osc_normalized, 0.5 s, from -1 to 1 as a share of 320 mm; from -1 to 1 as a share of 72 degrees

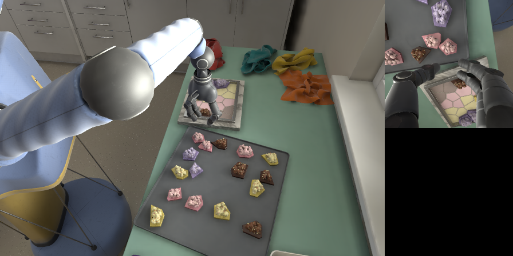R 715 -13 89, 0 -1 -100, -75 66 -1, 39, tips 0 -31 177, 15 30 178, -15 30 178. Base. Camera 635 -766 835, 3 69 -73, 100 -8 -3

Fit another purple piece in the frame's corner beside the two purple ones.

[-0.106, -0.419, -0.007, 0.009, -0.003, -0.083, 0.48, 0.000, 0.000, 0.000, 0.000, 0.000, 0.000, 0.000, 0.000, 0.000, 0.000, 0.000, 0.001]
